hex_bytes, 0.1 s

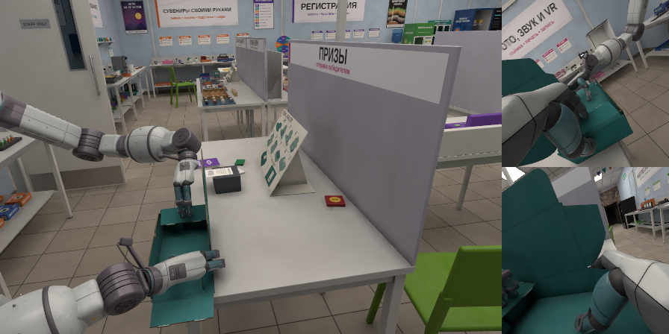R -168 586 714, 9 57 82, 99 -16 1, 79, tips 15 9 153, 29 107 155, 6 109 155. L -238 538 917, 5 96 -26, -15 27 95, 48, tips 21 -23 153, 30 -91 155, 6 -93 155. Base. Camera 1400, -1 39 92, 100 3 0

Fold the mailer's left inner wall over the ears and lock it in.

7EA7FB81280080080057981680380280080080080080080080680B82D8008008009DA800800800800800800800800800800800800
